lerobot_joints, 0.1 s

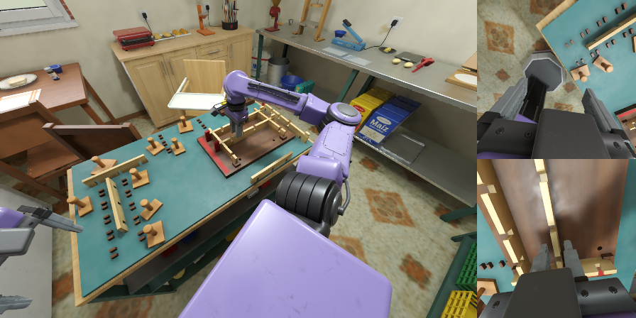R joints 154 92 33 108 -49 -119 163, 422 -466 95, 0 0 -100, -96 27 0, 26. L joints 159 33 52 117 -9 -94 116, 370 110 251, 0 0 -100, 48 -88 0, 94. Torso joints 674. Base. Head -52 52. Camera 97 -60 564, 38 -49 -78, -79 -61 0
{"right_j1.pos": 153.8, "right_j2.pos": 92.2, "right_j3.pos": 32.8, "right_j4.pos": 108.2, "right_j5.pos": -49.3, "right_j6.pos": -119.2, "right_j7.pos": 163.2, "right_grip.pos": 28, "left_j1.pos": 158.5, "left_j2.pos": 33.1, "left_j3.pos": 52.2, "left_j4.pos": 116.8, "left_j5.pos": -9.4, "left_j6.pos": -94.4, "left_j7.pos": 115.6, "left_grip.pos": 100, "t1.pos": 674.3, "forward.pos": 0.0, "left.pos": 0.0, "turn_left.pos": 0.0, "pan.pos": -52.4, "tilt.pos": 51.6}

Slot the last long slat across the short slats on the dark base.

{"right_j1.pos": 151.0, "right_j2.pos": 100.4, "right_j3.pos": 45.6, "right_j4.pos": 106.7, "right_j5.pos": -41.6, "right_j6.pos": -138.0, "right_j7.pos": 152.8, "right_grip.pos": 28, "left_j1.pos": 158.5, "left_j2.pos": 33.0, "left_j3.pos": 52.3, "left_j4.pos": 116.7, "left_j5.pos": -9.3, "left_j6.pos": -94.4, "left_j7.pos": 115.7, "left_grip.pos": 100, "t1.pos": 674.1, "forward.pos": 0.0, "left.pos": 0.0, "turn_left.pos": 0.0, "pan.pos": -52.3, "tilt.pos": 51.6}
